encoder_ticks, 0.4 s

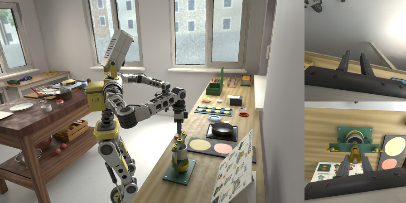R joints 76 78 -67 103 -90 100 -138, 397 -407 264, 1 1 -100, 29 96 1, 29. L joints 71 48 -83 99 77 -84 20, 450 220 127, 0 0 -100, 52 86 0, 28. Torso joints 459. Base. Camera 149 -1381 807, 11 93 -35, 99 -14 -6
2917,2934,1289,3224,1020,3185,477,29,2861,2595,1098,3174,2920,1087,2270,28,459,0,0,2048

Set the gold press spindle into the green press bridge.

2901,2937,1282,3227,1013,3163,476,1,2861,2596,1098,3174,2920,1087,2270,28,459,0,0,2048
